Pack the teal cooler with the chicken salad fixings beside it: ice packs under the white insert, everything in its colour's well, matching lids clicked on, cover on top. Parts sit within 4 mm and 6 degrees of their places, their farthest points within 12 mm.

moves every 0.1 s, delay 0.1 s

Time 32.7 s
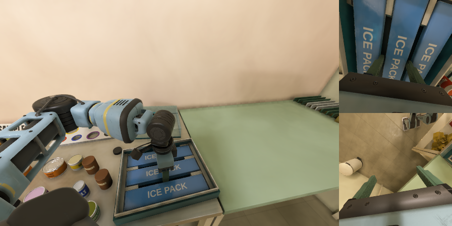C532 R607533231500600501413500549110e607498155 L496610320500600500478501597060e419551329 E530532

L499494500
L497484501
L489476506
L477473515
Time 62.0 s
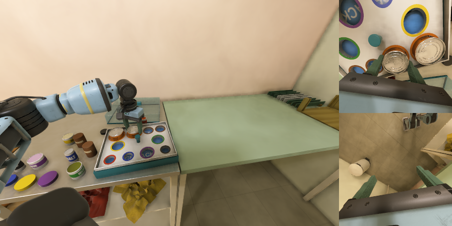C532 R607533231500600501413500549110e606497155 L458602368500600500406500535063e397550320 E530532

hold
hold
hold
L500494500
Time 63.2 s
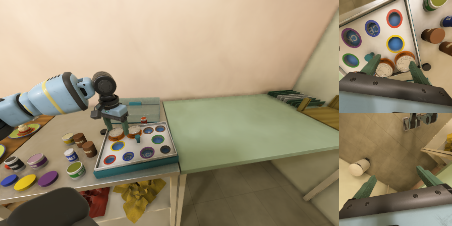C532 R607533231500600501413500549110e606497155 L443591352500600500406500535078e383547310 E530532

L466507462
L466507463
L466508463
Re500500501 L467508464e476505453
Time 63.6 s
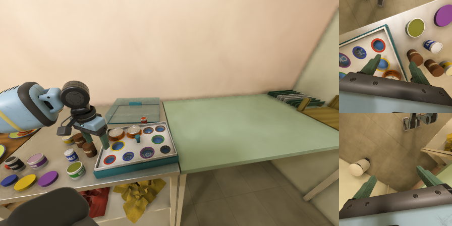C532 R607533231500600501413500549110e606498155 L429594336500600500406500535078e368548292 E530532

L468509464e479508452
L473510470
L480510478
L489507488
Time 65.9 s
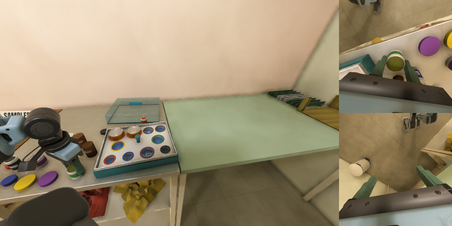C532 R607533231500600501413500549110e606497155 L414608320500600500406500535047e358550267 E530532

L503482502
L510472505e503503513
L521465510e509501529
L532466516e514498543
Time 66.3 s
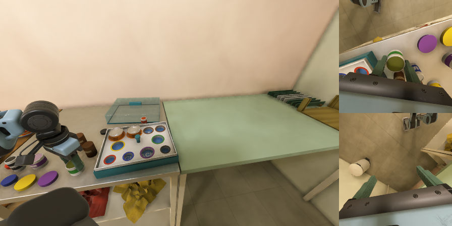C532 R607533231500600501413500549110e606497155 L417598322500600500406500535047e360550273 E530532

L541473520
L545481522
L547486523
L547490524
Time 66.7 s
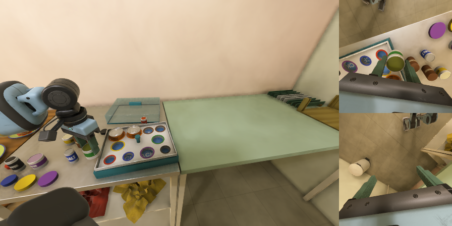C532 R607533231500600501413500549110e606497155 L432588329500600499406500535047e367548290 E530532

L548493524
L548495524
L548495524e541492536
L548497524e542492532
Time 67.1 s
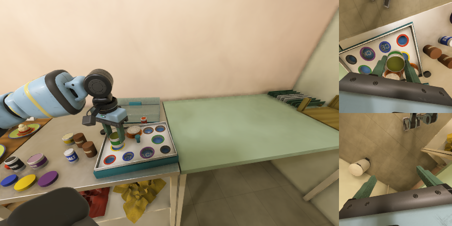C532 R607533231500600501413500549110e606497155 L456585341500600499406500535047e388545314 E530532

L549499524e543494528
L548504523
L548508524
L540517520
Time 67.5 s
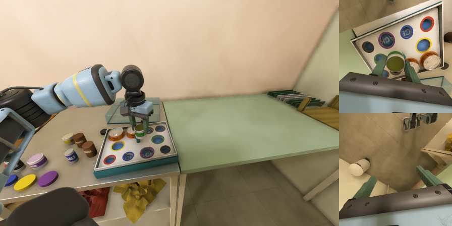C532 R607533231500600501413500549110e606497155 L474585350499600499406500535047e403544323 E530532

L528524514
L516522509
L506514504
L501507501
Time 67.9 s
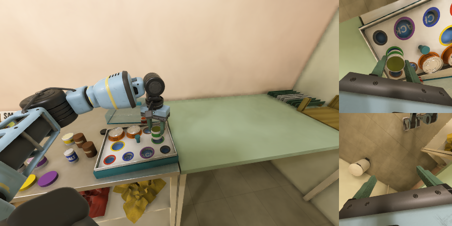C532 R607533231500600501413500549110e606497155 L488594357499600499406500535047e417547329 E530532

hold
hold
hold
hold
hold
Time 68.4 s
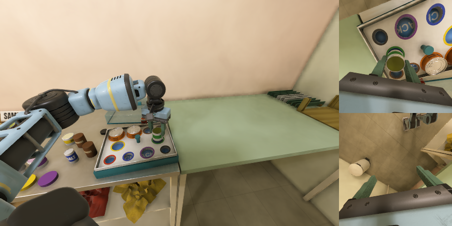C532 R607533231500600501413500549110e606498155 L488595357500600500406500535047e416548329 E530532

L500506500
L500512500
L500515500
L500512500
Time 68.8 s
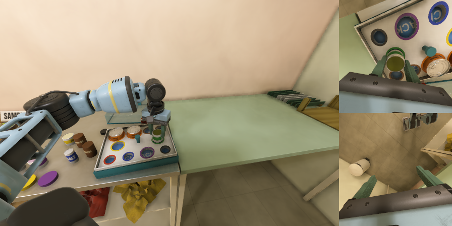C532 R607533231500600501413500549110e606498155 L488599357500600500406500535047e416549329 E530532

L500507499
hold
L500500500
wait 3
L500500500500500500515
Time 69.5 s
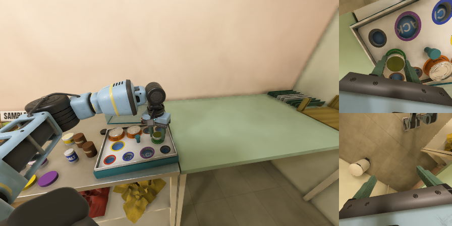C532 R607533231500600501413500549110e606498155 L488601357500600500406500535047e416550328 E530532

hold
hold
hold
L500493500e500494500
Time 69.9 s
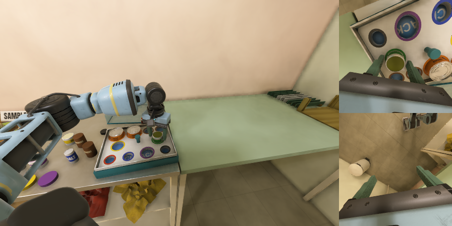C532 R607533231500600501413500549110e606498155 L488601357500600500406500535062e416550329 E530532

L500481500e500489500
L492472498e491488497
L477470494e480489493
L462477492e465493487
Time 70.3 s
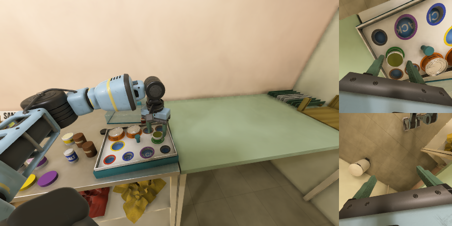C532 R607533231500600501413500549110e606497155 L487594356500600500406500535062e415546328 E530532

L451491490e455500481
L446503488e451504476
L446504488500500500500
L446505487
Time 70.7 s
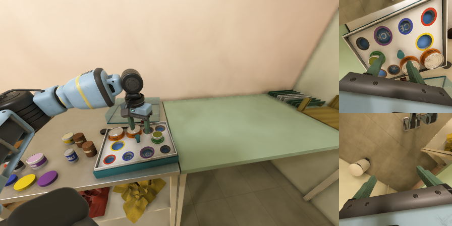C532 R607532231500600501413500549110e606497155 L467588352500600500406500535062e397545320 E530532

L445504488
L445504488
L445505488
L446505488
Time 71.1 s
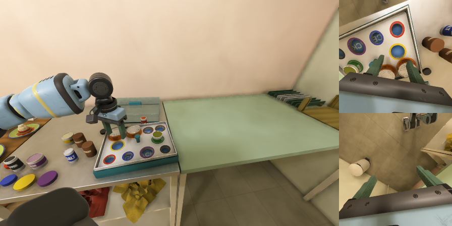C532 R607532231500600501413500549110e606497155 L440590346500600500406500535062e375548301 E530532

L446504488
L445504488
L446505488
L446505488
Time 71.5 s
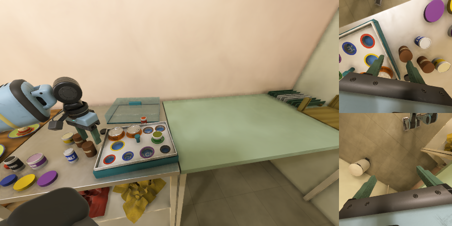C532 R607532231500600501413500549110e606497155 L419592342500600500406500535062e365548287 E530532

L446504488e485505461
L446504488e488504461
L446505488e491501464
L446506488e493501466
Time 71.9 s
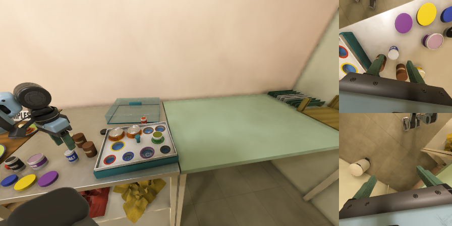C532 R607533231500600501413500549110e606498155 L393595336500600500406500535062e357550265 E530532

L447507488e495502470
L455508490e497503477
L467509493
L481507496
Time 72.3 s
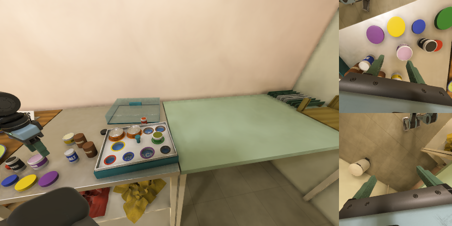C532 R607533231500600501413500549110e607498155 L373598331501600500406500535062e356551256 E530532

L492503498
hold
hold
hold
hold
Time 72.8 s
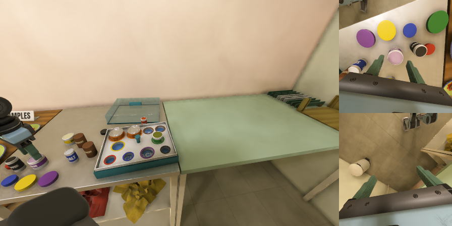C532 R607533231500600501413500549110e607498155 L368600330500600500406500535062e356551254 E530532

L500509500
L501518500
L500518500
L500514500
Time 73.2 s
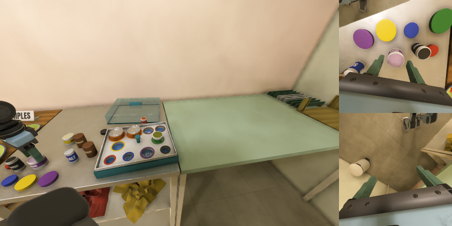C532 R607533231500600501413500549110e607498155 L368606330500600500406500535062e356551254 E530532

L500508500
hold
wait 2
L500500500500500500483
hold
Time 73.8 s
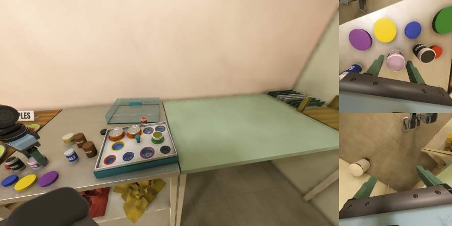C532 R607533231500600501413500549110e607498155 L368608330500600500406500535062e356551254 E530532

hold
hold
L501494500
L502483500500500500497e500501500
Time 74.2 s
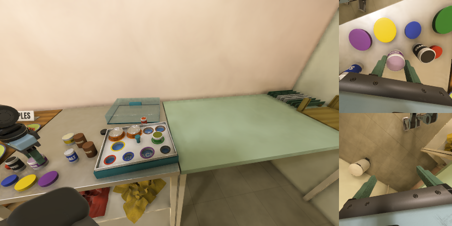C532 R607533231500600501413500549110e607498155 L368608330500600500406500535047e356551254 E530532

L509471501e500501503
L520463501500499500500e501499509
L532465502
L542473503499499500500
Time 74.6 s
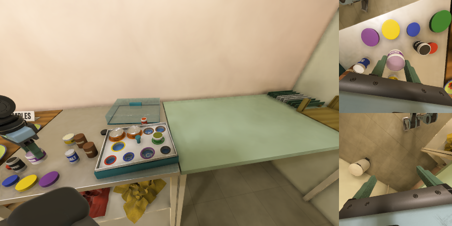C532 R607533231500600501413500549110e607498155 L374594331500600500406500534047e356551257 E530532

L548482504500499500500e503487521
L552491504500498500500e504489524
L553497503e506497529
L553500504e508500532
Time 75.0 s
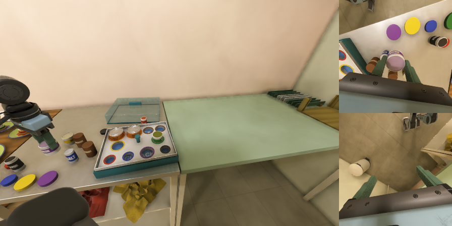C532 R607532231500600501413500549110e606497155 L393588332500600500405500532047e357547265 E530532

L552502504500499500500e511501536
L553503504500498500500
L553503504
L553504504500499499500
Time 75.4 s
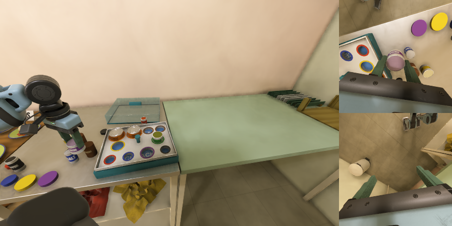C532 R607533231500600501413500549110e606497155 L416588333499600500405499530047e362548280 E530532

L552504504
L553504503500499499500
L553503503500498499500
L553503504e534501540
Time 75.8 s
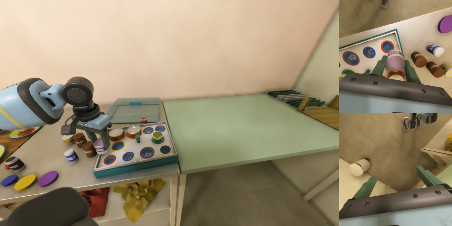C532 R607533231500600501413500549110e606498155 L439590335500600500404500529047e372548298 E530532

L553504504500499500500e538498538
L552504504500499500500e541501535
L550505503500499500500e542502531
L546506503
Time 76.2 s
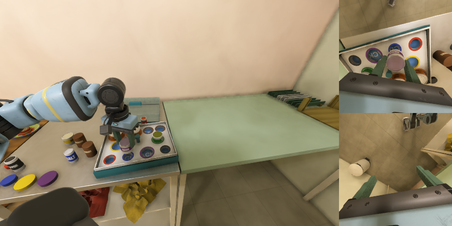C532 R607532231500600501413500549110e606497155 L462591336500600499404500527047e389548315 E530532

L536507503
L520506502
L508503501
hold
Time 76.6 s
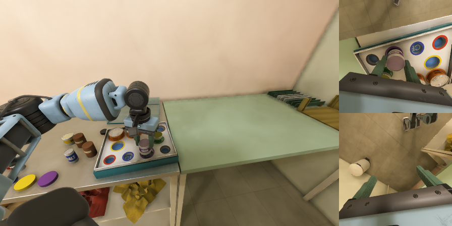C532 R607533231500600501413500549110e606497155 L478594337499600499404500526047e402550323 E530532

hold
L500500500
hold
hold
L500505500
